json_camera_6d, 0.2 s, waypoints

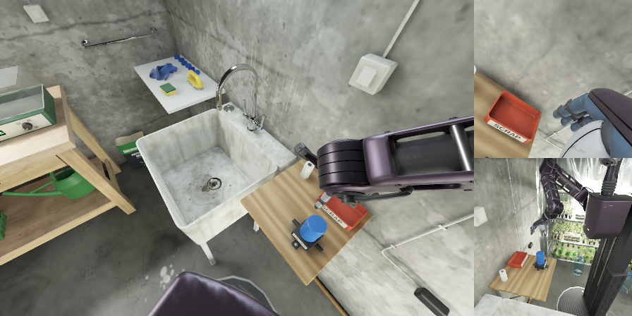R 221 86 403, -1 64 77, 91 -32 27, 81, tips 13 -10 103, 18 89 104, 3 90 105, -11 90 102, -24 88 86. Base. Camera 638, 0 -63 -77
{"arm": {"position": [0.221, 0.086, 0.403], "rotation": [-0.417, -0.703, 0.576, 0.909, -0.318, 0.270], "gripper": 0.081, "thumb": [0.013, -0.010, 0.103], "index": [0.018, 0.089, 0.104], "middle": [0.003, 0.090, 0.105], "ring": [-0.011, 0.090, 0.102], "little": [-0.024, 0.088, 0.086]}, "base": [0.000, 0.000, 0.000]}

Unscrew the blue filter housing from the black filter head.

{"arm": {"position": [0.221, 0.090, 0.408], "rotation": [-0.417, -0.703, 0.575, 0.909, -0.319, 0.270], "gripper": 0.081, "thumb": [0.013, -0.010, 0.103], "index": [0.018, 0.089, 0.104], "middle": [0.003, 0.090, 0.105], "ring": [-0.011, 0.090, 0.102], "little": [-0.024, 0.088, 0.086]}, "base": [0.000, 0.000, 0.000]}
